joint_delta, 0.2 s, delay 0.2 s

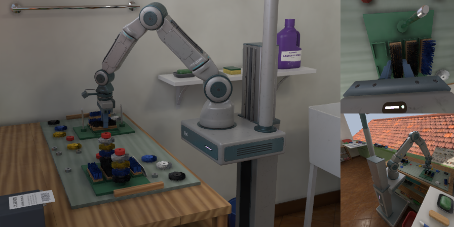R joints 26 36 -15 108 7 31 -41, 457 -324 934, 2 -13 -99, -2 -99 13, 29. Torso joints 575. Base. Camera 896 1451 1465, -38 -89 -26, -92 40 -2

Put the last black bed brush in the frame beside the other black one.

R502511502483501530503471 B500500500
